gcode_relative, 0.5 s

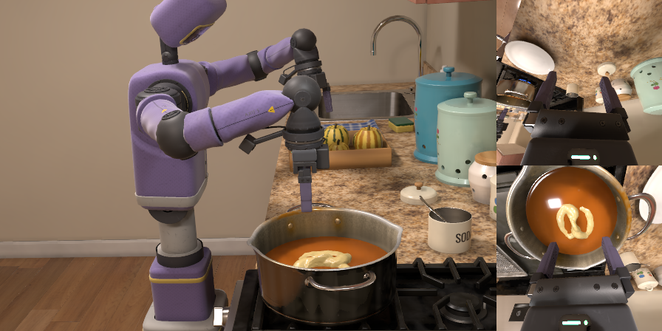R 344 -397 205, 0 0 -100, -2 100 0, 68. L 361 156 228, 16 -20 -97, 77 63 0, 68. Camera 377 -1395 591, -12 94 -31, 99 11 -7

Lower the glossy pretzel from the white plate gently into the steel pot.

T1 G91 G1 X-8.2 Y6.0 Z25.9
T2 G91 G1 X0.1 Y0.3 Z-0.1
